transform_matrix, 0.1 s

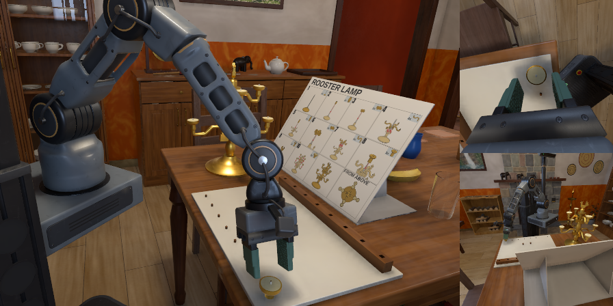R 49 -518 830, -21 -24 -95, -76 65 0, 52. Base. Camera -406 -669 1211, 83 44 -35, 48 -88 4
matrix: -0.617 -0.759 -0.207 0.049 -0.720 0.651 -0.239 -0.518 0.316 0.002 -0.949 0.830; gripper: 0.052
base: 0.000 0.000 0.000

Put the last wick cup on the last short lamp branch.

matrix: -0.617 -0.759 -0.207 0.049 -0.721 0.651 -0.239 -0.518 0.316 0.002 -0.949 0.824
